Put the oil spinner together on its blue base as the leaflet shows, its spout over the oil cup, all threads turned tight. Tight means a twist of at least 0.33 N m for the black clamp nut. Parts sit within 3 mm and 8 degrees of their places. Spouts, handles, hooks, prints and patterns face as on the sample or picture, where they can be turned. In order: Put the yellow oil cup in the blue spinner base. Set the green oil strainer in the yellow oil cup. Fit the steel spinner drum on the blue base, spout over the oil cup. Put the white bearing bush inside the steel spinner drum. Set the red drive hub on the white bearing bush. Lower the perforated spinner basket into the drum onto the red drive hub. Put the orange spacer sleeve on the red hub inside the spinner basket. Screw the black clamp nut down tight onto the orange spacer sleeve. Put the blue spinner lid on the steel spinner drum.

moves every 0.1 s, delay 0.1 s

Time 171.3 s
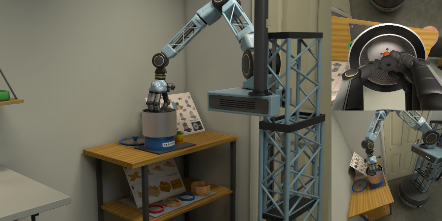C509 R490597829495600495421493439038t500473676i530516675m500534679r470515676e577450808

R501500500500549500500e481481478
R500499500500549500500
R500499500500549501500
R500499500500549501500
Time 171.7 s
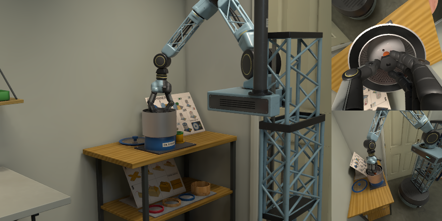C509 R490597828493600499400493504038t500472676i530515675m500534679r470515676e569442799

R499499500501550500500
R499499501500551500500
R499499501500551501500e475491475
R499499501501551501500
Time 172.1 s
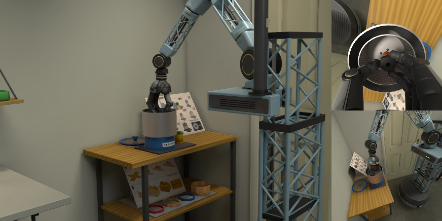C509 R490597828495600504427494568038t500471676i530515675m500533679r470515676e558438788

R499499501501551500500
R498499501500551500500
R498499501500552501500e476499477
R498499502501553501500
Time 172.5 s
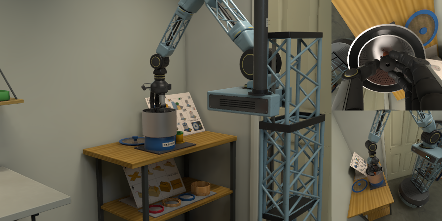C509 R490597827499600506491494599038t500471676i530514675m500532679r470515676e547436778

R498499502501554500500
R497499502501555500500e475504479
R498499503501556500500
R498499503500556500500
